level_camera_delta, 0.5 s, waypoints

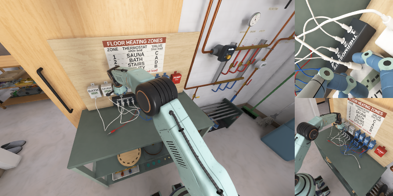R -206 498 595, -11 93 35, -27 -37 89, 39, tips 0 28 102, 23 12 144, -26 13 145. Base. Camera 685, 0 66 75, 100 0 0

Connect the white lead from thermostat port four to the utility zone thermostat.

R500500500500500500483t500500500i489495502m513494501 B500500500
